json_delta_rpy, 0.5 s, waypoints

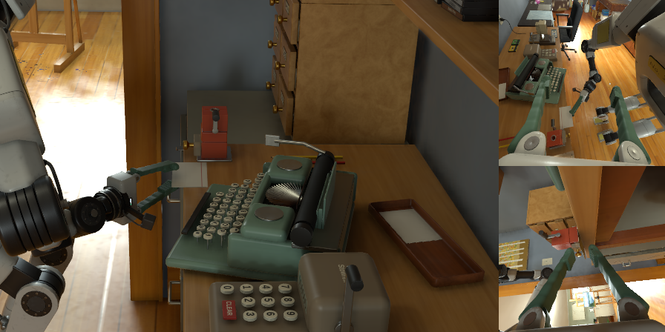R 433 -80 3, 68 74 1, 0 1 -100, 30. L 423 -13 408, -22 -84 -50, -96 28 -5, 124. Camera 462 -1666 750, 8 91 -41, 100 -7 3

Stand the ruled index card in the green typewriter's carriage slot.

{"right": {"position": {"x": 0.1, "y": -0.1, "z": -0.2}, "grip": 0.00}, "left": {"position": {"x": -0.1, "y": -0.1, "z": -0.2}}}
